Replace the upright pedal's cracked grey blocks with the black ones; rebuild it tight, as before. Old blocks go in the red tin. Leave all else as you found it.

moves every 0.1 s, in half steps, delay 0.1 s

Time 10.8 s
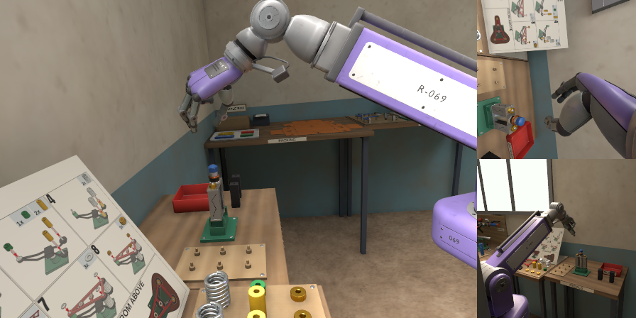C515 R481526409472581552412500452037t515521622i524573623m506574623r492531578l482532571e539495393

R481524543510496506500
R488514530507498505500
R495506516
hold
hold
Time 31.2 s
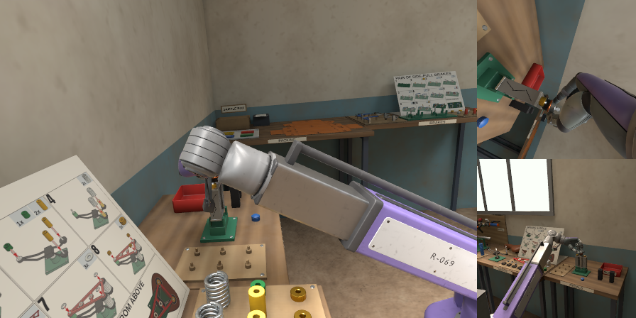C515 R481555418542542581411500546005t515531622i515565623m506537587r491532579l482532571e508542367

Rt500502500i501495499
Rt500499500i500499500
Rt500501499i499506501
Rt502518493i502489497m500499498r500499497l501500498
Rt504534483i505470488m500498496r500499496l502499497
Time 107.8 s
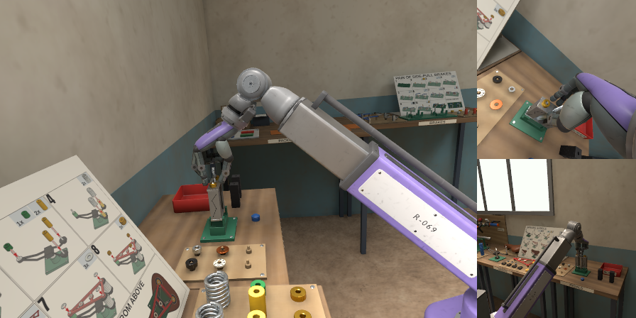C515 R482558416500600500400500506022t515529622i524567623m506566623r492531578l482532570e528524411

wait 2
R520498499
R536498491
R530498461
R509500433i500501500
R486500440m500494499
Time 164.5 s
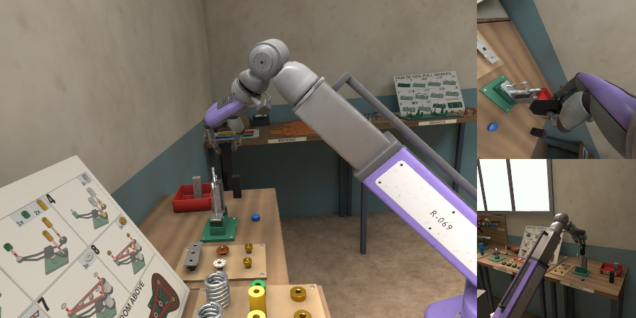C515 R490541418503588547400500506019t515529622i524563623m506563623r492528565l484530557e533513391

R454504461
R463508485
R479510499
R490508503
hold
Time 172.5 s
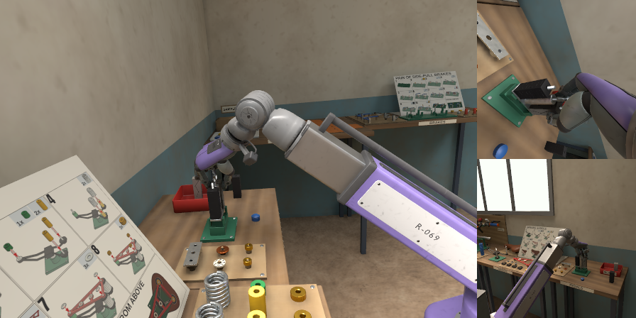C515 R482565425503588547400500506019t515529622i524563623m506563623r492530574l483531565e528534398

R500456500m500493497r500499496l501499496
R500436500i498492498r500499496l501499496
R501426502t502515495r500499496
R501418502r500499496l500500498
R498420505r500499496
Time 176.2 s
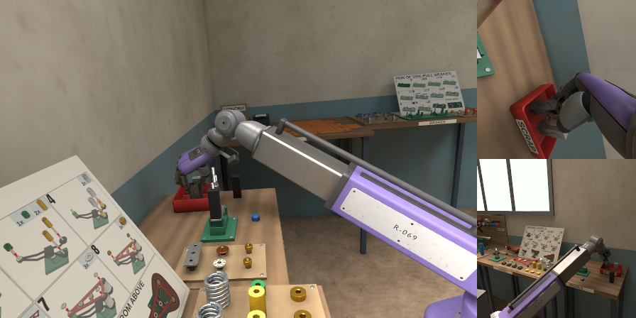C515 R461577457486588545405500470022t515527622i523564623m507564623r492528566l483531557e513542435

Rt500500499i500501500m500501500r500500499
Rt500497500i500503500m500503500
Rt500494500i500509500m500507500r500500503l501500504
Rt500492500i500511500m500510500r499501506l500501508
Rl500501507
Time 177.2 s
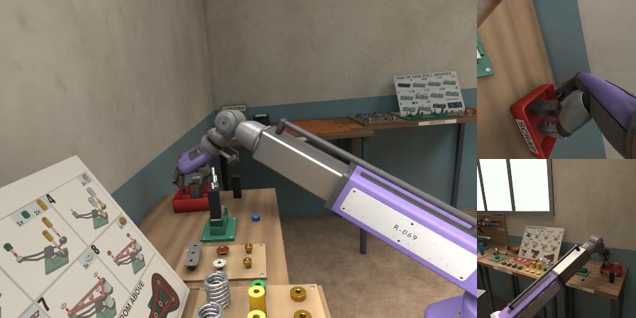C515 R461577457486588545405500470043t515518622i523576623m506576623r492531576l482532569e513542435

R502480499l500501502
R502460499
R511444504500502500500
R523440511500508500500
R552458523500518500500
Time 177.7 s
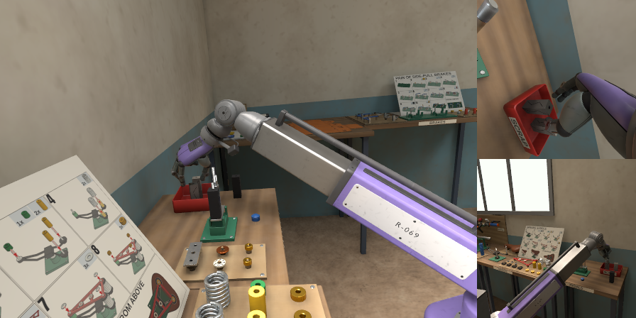C515 R463568458487588545404500472043t515518622i523576623m506576623r492531578l482532570e514534435

R576480536500528500500
R594496545500532500500
R595500547500534500500
R586502542500530500500
R573504535500526500500
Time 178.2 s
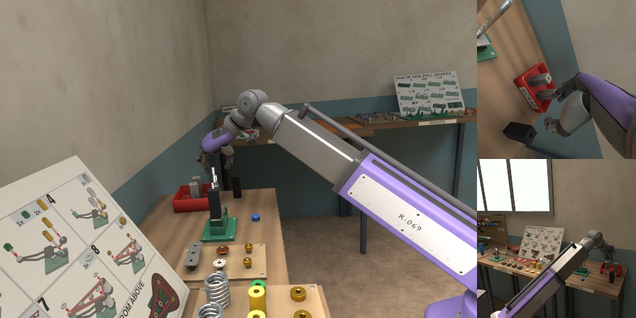C515 R483566468498588547400499496043t515518622i523576623m506576623r492531578l482532570e530533437

R553510525499520498500
R531518514501512497500
R514514506
R505506502
hold
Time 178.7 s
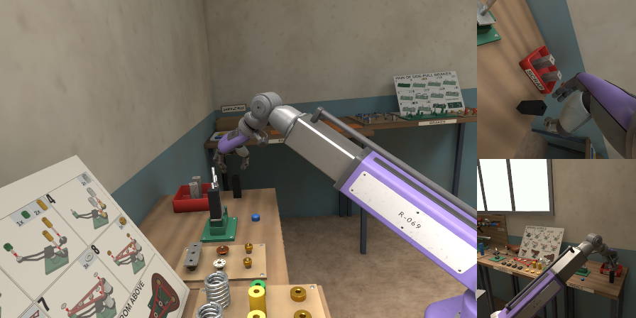C515 R491568471503588547400500505043t515518622i523576623m506576623r492531578l482532570e535536437

hold
R506512495
R513526489
R513534489
R506534495
R502530499
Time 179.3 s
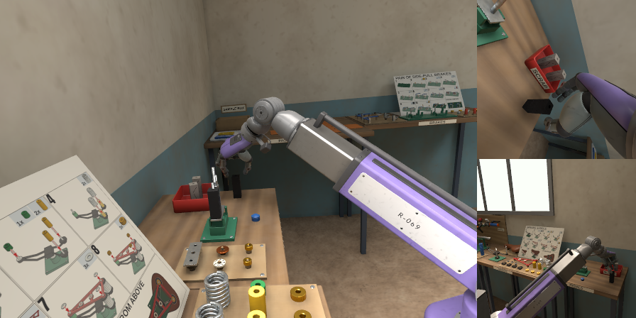C515 R493574470503588547400500505043t515518622i523576623m506576623r492531578l482532570e537541435

R502526499
R502516499
hold
hold
hold
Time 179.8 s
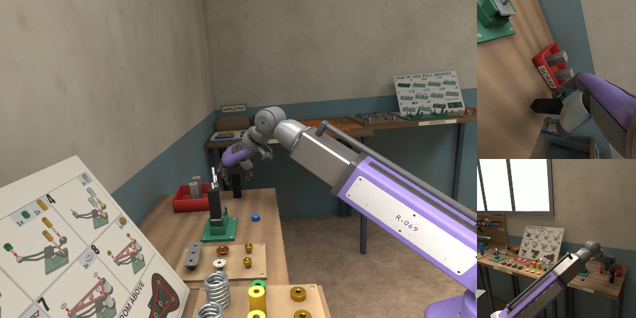C515 R493578470503588547400500505043t515518622i523576623m506576623r492531578l482532570e537544435

Rt500504500i500494500m500496500
Rt500505500i500493500m500495500
Rt500505500i500492500m500495500
Rt500505500i500492500m500495500
Rt500504500i500492500m500495500
Rt500504500i500493499m500495500
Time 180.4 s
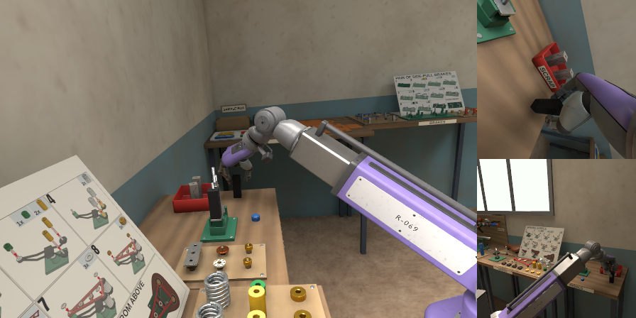C515 R493578470503588547400500505028t515525622i523566623m506569623r492531578l482532570e537544435

Rt500505500i500494499m500495500
Rt500500499i500499500m500495500
Rm500495500
Rm500495500
Rt501501500
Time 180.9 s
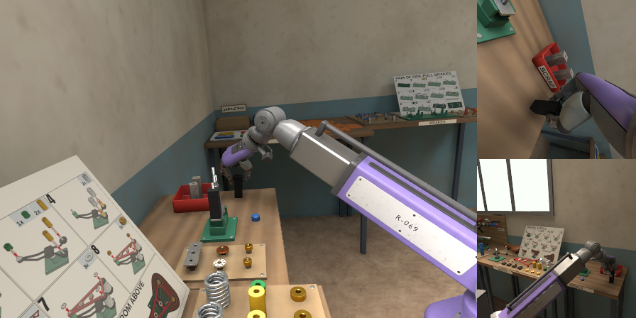C515 R493578470503588547400500505023t514525622i524562623m506562623r492531578l482532570e537544435

Rt501507499i500496499m500498499r500500499l501500500
Rt501513497i499494499m500497498r500499496l501499497
Rt501516496i499493499m500494497l502499496
R500490500r500499496
R500472500i499492498m500492497r500499496l502500496
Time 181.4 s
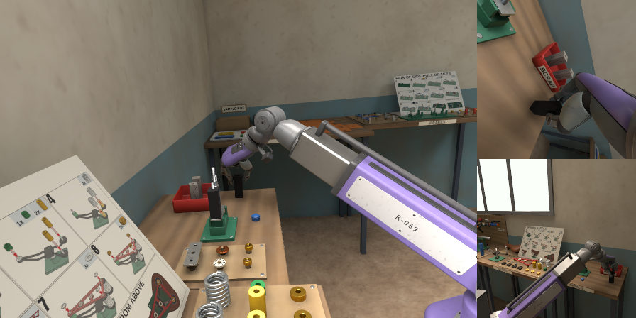C515 R493578470503588547400500505019t515527622i524561623m506562623r492530575l483531567e537544435

R499446498r500499496l501499496
R499422498r500499496l501499496
R498406487r500499496l501499496
R493400468r500499496l501500496
R486410440r500499496
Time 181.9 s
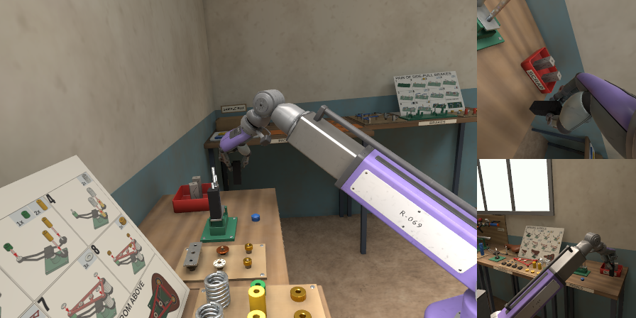C515 R493562468503588547400500505019t515527622i524561623m507561623r492529569l483530561e536528434

R478428415r500499496
R475442401r500500496l500501498
R474448393498502501500
R474452394
R475460401r499501498
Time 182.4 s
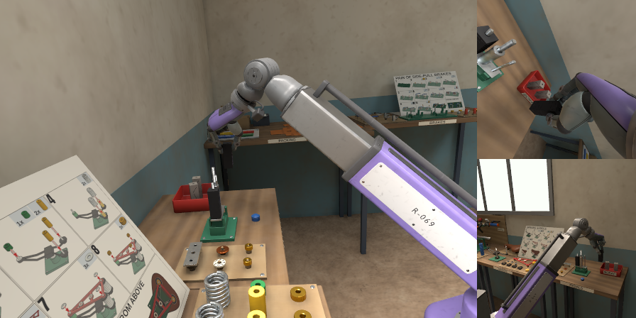C515 R487546447503588547400500506019t515527622i524561623m507561623r492528565l483531557e530515415

R477470409
R479484417
R485496434500498500500
R491506460
R496508479
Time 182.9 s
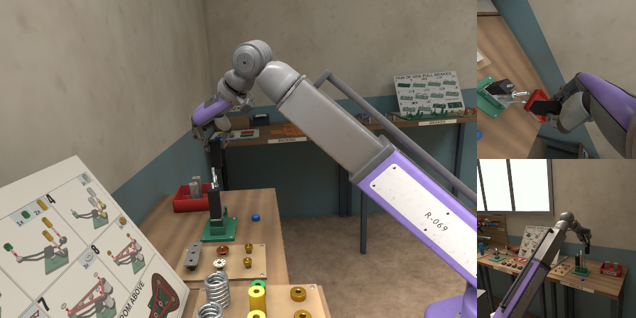C515 R482541427503588547400500506019t515527622i524561623m507561623r492529564l483531556e526512399

R498508492
R500504496
R499502498
hold
hold
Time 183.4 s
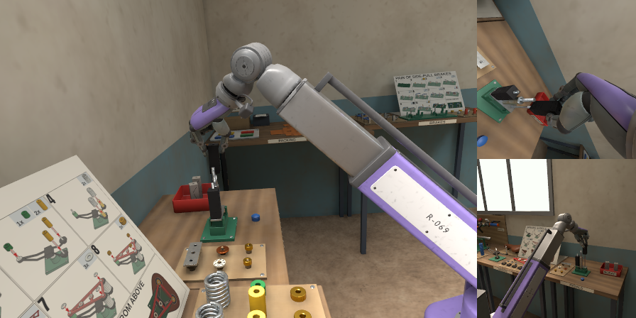C515 R482542425503588547400500506019t515527622i524561623m507561623r492529564l483531556e526513398

hold
R500500500
R502502499
R502504499
R502506499
R500508500
R500508500
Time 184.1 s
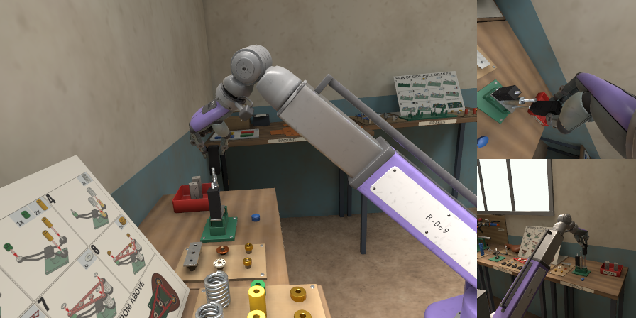C515 R482544424503588547400500506019t515527622i524561623m507561623r492529564l483531556e526515398

R500508500
R502508499
R502506499
hold
hold
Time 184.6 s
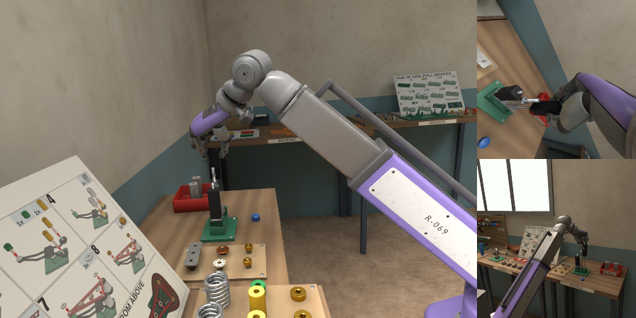C515 R482546424503588547400500506019t515527622i524561623m507561623r492529564l483531556e526516398

R501498502
hold
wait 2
R500514500
R500532500
R497548499
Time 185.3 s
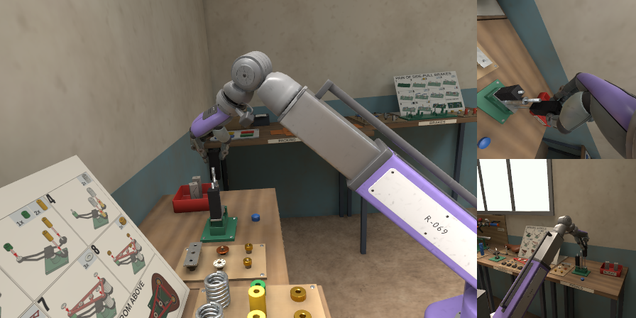C515 R482548424503588547400500506019t515527622i524561623m507561623r492529564l483531556e526519398

R497554499
R497556499
R500554500
R500546500
R501534502
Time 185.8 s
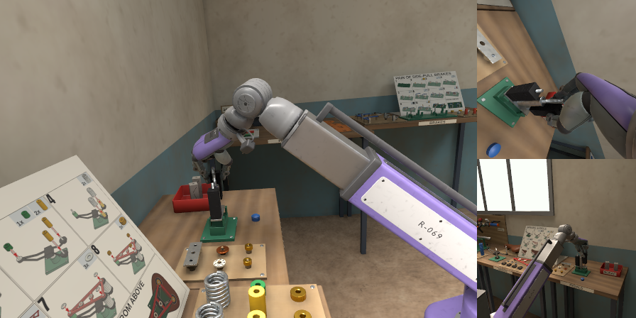C515 R481561424503588547400500506019t514527622i524561622m507561623r492529564l483531556e527531398

R500524500
R500516500
R502508499
hold
hold
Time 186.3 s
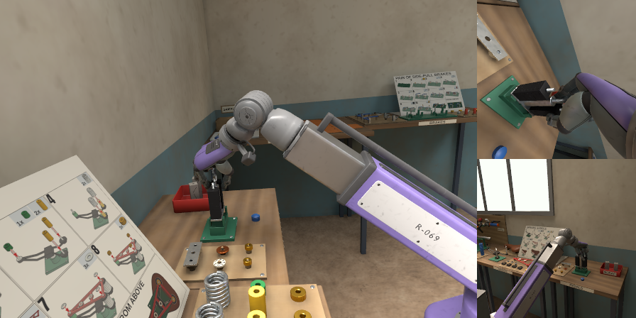C515 R481565424503588547400500506019t514527622i524561622m507561623r492529564l483531556e527534398

hold
Rt501507498i499497499m499496498r500500499
Rt499500500i500501500m499500500r500499500
Rt500499500m500501500r499500500
Rr500501500
Rt501500500i500501500m501501500r500501500
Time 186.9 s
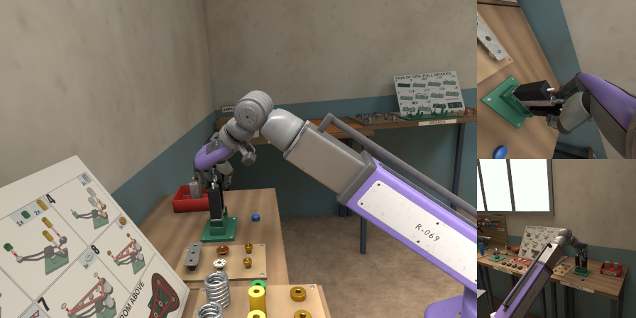C515 R481565424503588547400500506023t514525622i524562623m506563623r492529565l483531556e527534398

Rt500499500
Rt500495500i500505500m500505500l500500501
Rt500493499i500510500m500511499r500500505l500500502
Rt501495500r499501507l500500505
Rt501499500i500506500l500500507
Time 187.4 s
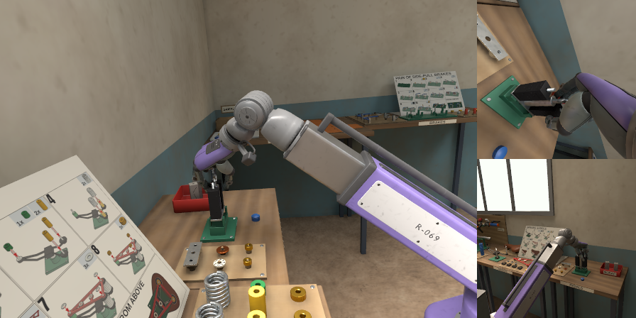C515 R481565424503588547400500506036t514520622i524570623m507571623r492529568l483531558e527534398

Rt501501500r500502507l500500510
Rt500502500m499500500r500500505l499501508
R500488500r500501504l499501506
R500470500
R499446498498500501500l500501502
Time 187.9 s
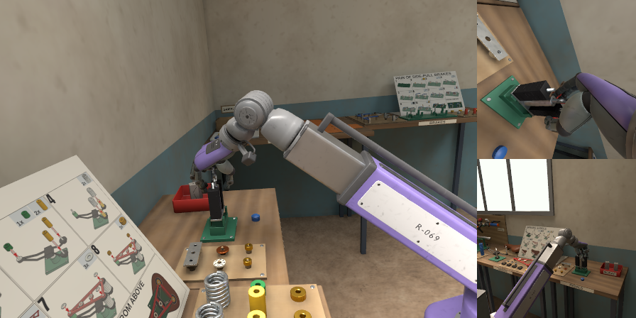C515 R481564424503588547400500506038t515521622i524573623m506574623r491531577l482532569e527532398

R500428491494500501500
R496434473480500501500
R493458445461500502500
R487488424448500503500
R483504412444500503500
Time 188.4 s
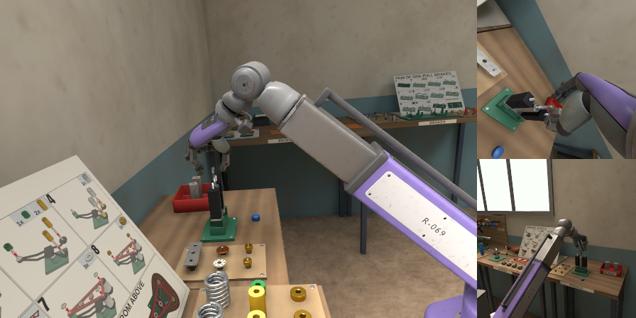C515 R480552414501596526400500506038t515521622i524573623m506574623r491532578l482532570e525519398

R480520410450500503500
R475536410463500503500
R473554413479500502500
R472566416
R474576430
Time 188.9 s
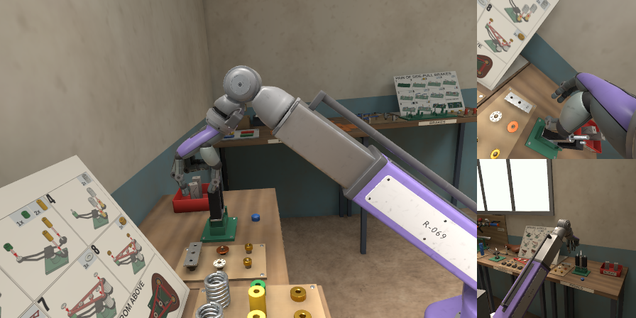C515 R474560394500600501400500506038t515521622i524573623m506574623r491532578l482532570e521527390

R482584451
R488584472
R496580487
R500566496
R503548501
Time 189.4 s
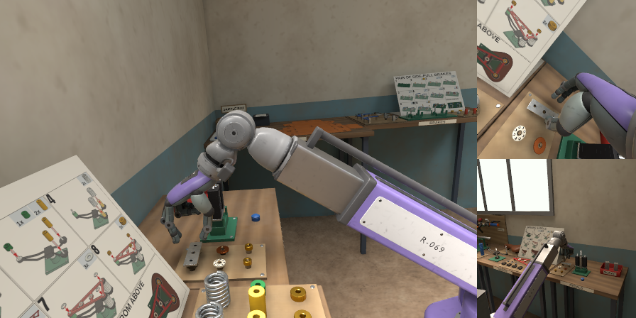C515 R471579385500600500400500506038t515521622i524573623m506574623r491532578l482532570e520544384

R501528502
R501514502
hold
hold
hold
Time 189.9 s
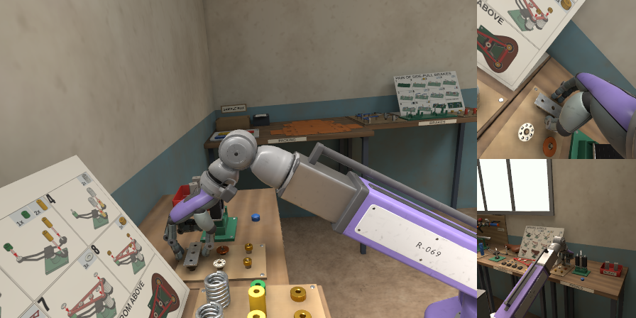C515 R471585385500600500400500506038t515521622i524573623m506574623r491532578l482532570e520547384

hold
R500498500t500502500m500499500
Rt500505500i500497500m500496500
hold
Rt500504500i500497500m500496500
Rt500504500i500497500m500496500
Rt500504500i500497500m500496500
Rt500504500i500497500m500496500
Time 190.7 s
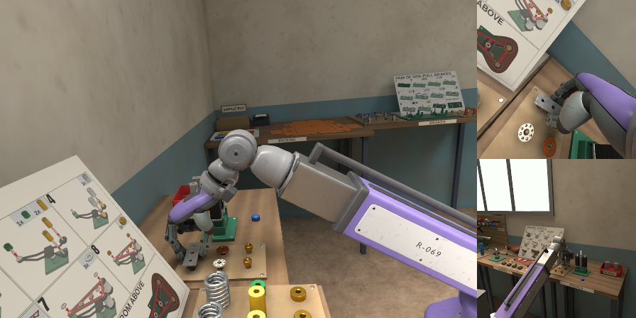C515 R470585385500600500400500506027t515527622i524569623m506568623r491532578l482532570e520547384

Rt500499500i500497500m500501500
Ri500497500m500501500
Ri500496500
Ri500496500
Rt500504499i499500500m500499500
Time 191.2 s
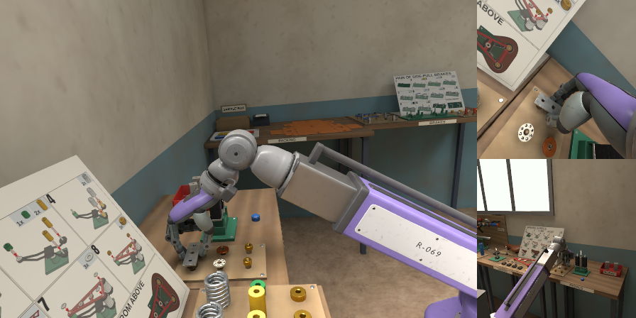C515 R470585385500600500400500506026t515526622i524565623m506568623r491532578l482532570e520547384

Rt501510498i499498500m500496499r500499498l501500499
Rt502515496i499495499m500493498r500499496l502499496
R501496502t502515496i499492498m500493498
R501484502i499490497m500492497r500499496l502499496
R502466499t501514496r500499496l501499496
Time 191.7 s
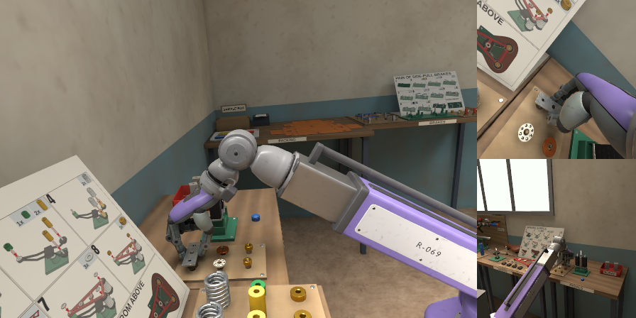C515 R470585385500600500400500506022t515529622i524565623m506566623r492531575l483531566e520547385

R502440499t501515495i499491498r500499496l501499496
R501420502r500499496l501499496
R502402504r500499496l501500496
R505394511r500499496
R513394527r500499496
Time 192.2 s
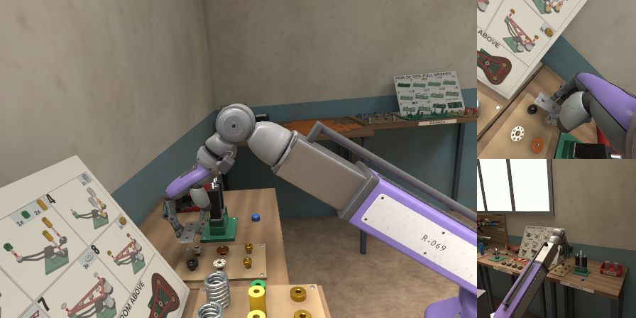C515 R471567385500600500400499506021t515529622i524565623m506566622r492529569l484530560e519530385

R522404549t502515495r500500496l500501498
R530422570
R533440584499502498500m499493498r500500496
R532462596499504498500
R527480600499506498500
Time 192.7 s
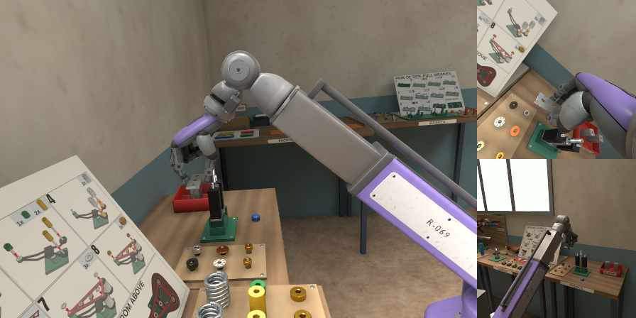C515 R477547402500600500400500507021t515529622i524565623m506566623r492529565l483531557e523514399

R522492594500506500500
R518498576500506500500
R511506550
R505512524
R503512510
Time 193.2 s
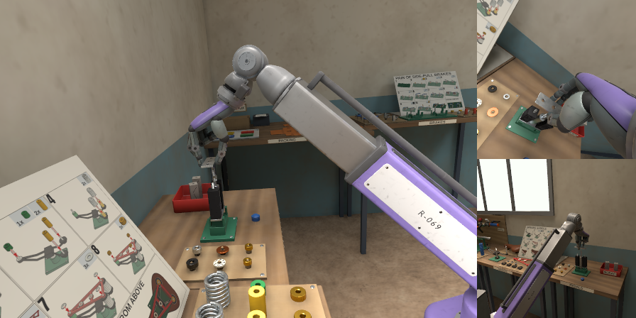C515 R481547418500600499401500510021t515529622i524565623m506566623r492528565l483531557e526514412

R502508504
hold
R500502500
hold
hold
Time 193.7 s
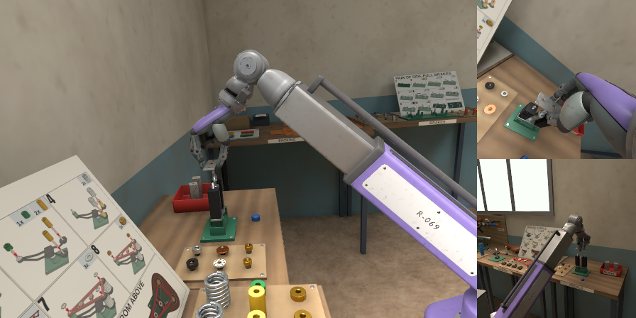C515 R481549419500600499401500511021t515529622i524565623m506566623r492528565l483531557e526515413

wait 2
R504500500
R506502499500498500500
R506502499
R503502501500498500500
R500502500
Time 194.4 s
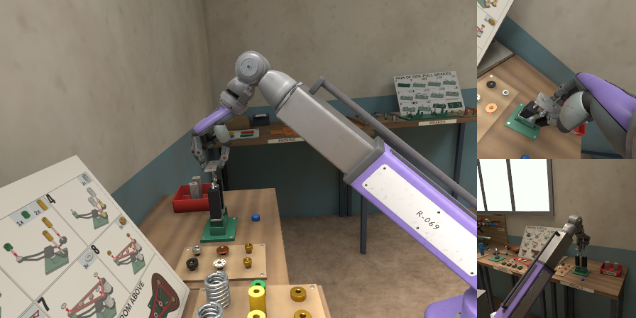C515 R482549419500600499400500509021t515529622i524565623m506566623r492528565l483531557e527516413

R500502500
R502502499
hold
R500502500
R500502500
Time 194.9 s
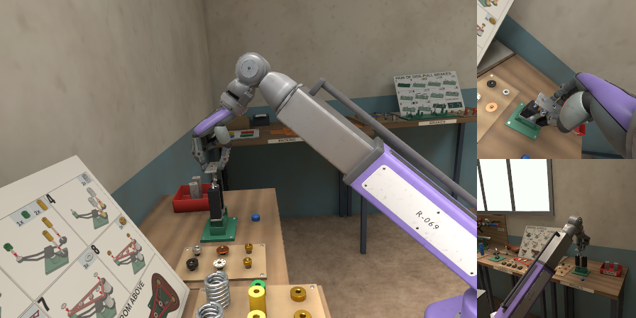C515 R482550419500600499400500509021t515529622i524565623m506566623r492528565l483531557e527517413

R500504500
hold
R500506500
R502508499
R502510499
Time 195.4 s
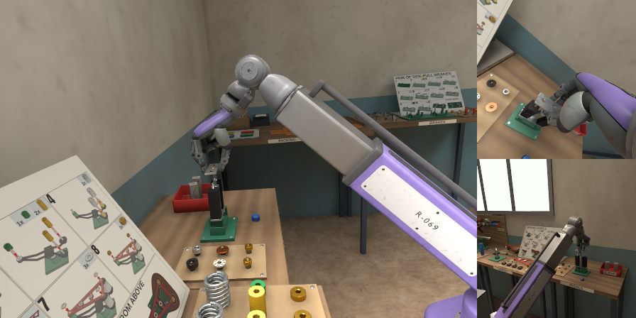C515 R482552419500600499400500509021t515529622i524565623m506566623r492528565l483531557e527518413

R502508499
R500510500
R500510500
R501510502
R503510501
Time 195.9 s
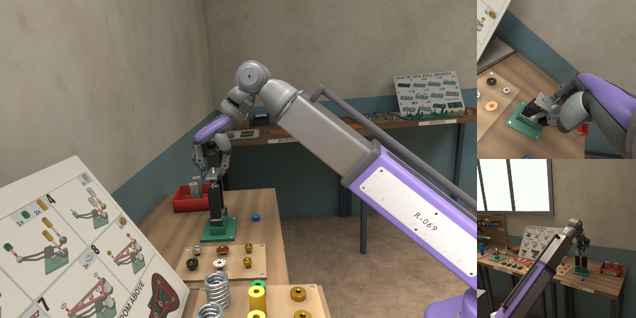C515 R482555419500600499400500509021t515529622i524565623m506566623r492528565l483531557e527520413

R502510499
R500510500
R500510500
R500510500
R500510500
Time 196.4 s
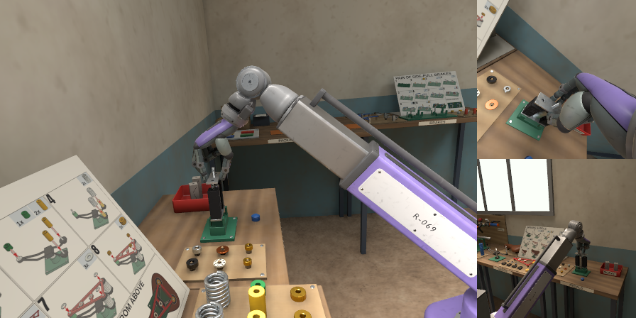C515 R482557419500600499400500509021t515529622i524565623m506566623r492528565l483531557e528523412

R500510500
R502510499
R502510499
R502510499
R500510500
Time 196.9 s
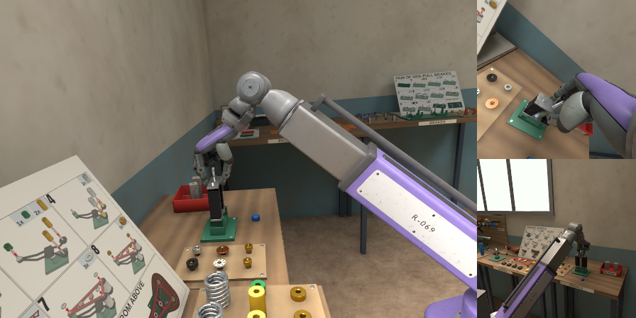C515 R482560419500600499400500509021t515529622i524565623m506566623r492528565l483531557e528526412

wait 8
Rt502511497i499494499m500495499
Rt500503500i500498500m500499500r500500499
Rt500499500i500501500m500501500r500500499
Rr499500500
Rt500500499i500501500m500501500r499500500
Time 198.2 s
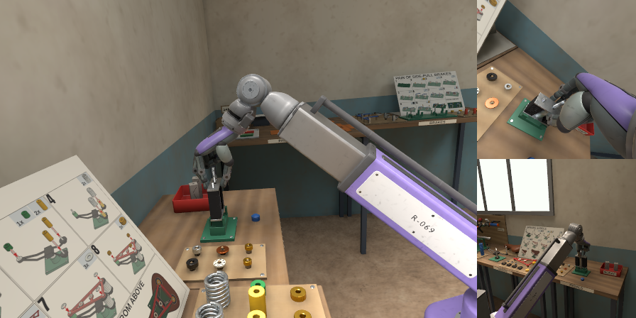C515 R482561419500600499400500509025t515527622i524567623m506568623r492528565l483531557e528526412

Rt500499500i500501500m500501500r500500499
Rt500497500i500503500m500503500r500500499
Rt500495500i500505500m500505500r500500503l500500502
Rt500496500m500504500r500500505l499500508
Rr500502508l500500506
Ri499501500r500502506l500501509
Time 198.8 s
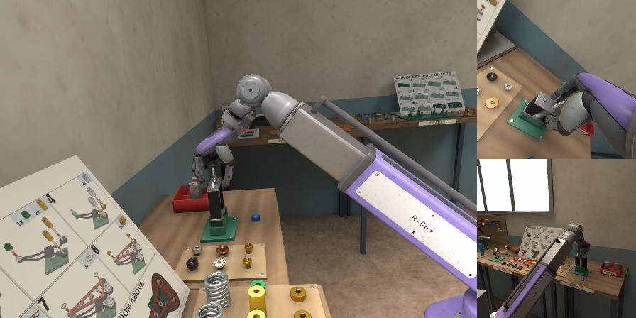C515 R482561419500600499400500509035t514522622i524571623m506572623r492529571l482531562e528526412

Rt501500500r499502505l500501505
R503494501l500501506
R503476501i500501500r500501503
R504458494
R511450472500498500500r500500501l500501502
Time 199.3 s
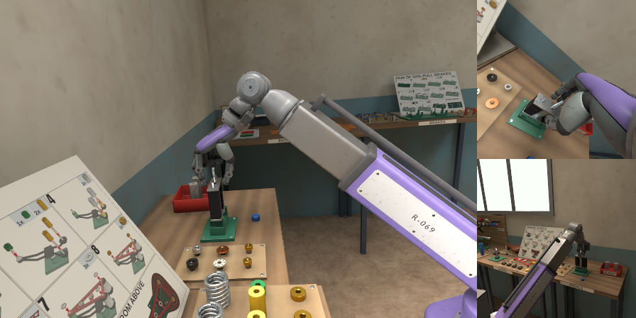C515 R482557418500600499400500509035t515522622i524572623m506572623r492531578l482532569e528523412

R520460445501496502500
R532484421501488502500
R541510411500478500500
R546534417500462500500
R549552427499450498500
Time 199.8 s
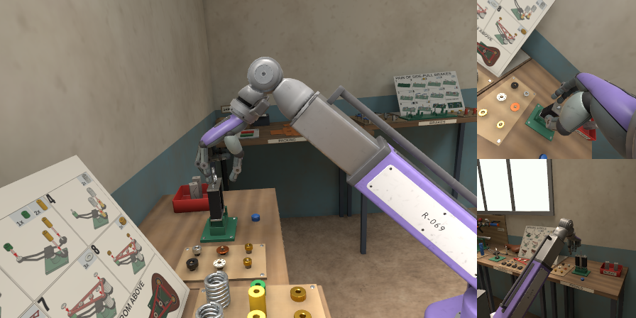C515 R490555401499600500400499495035t515522622i524573623m506572623r491531579l482532570e535522400

R549564442499442498500
R545572451499444498500
R534582465500456500500
R522590478498470501500
R511586490
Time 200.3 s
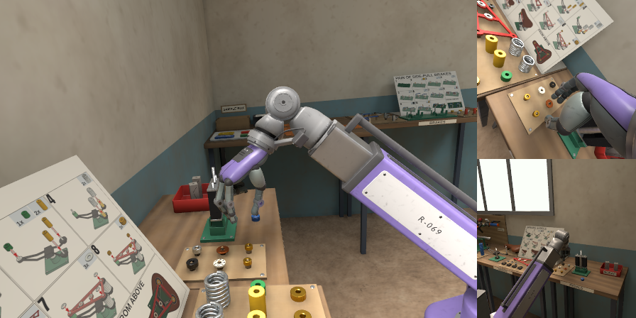C515 R499573390499600501410500457035t515522622i524573623m506572623r491531579l482532570e541539399

R504574498
R500556500
R501538502
R501520502
hold
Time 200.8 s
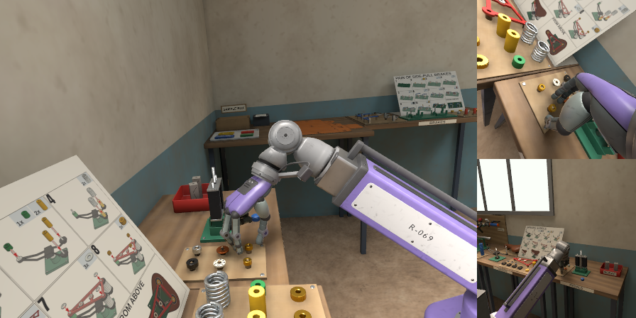C515 R499586390499600500410499456035t515522622i524573623m506572623r491531579l482532570e543550399

R500500500
hold
Rt500501500i500498500
Rt500504500i500495500m500496500
Rt500505500i500493500m500495500
Rt500505500i500493500m500495500
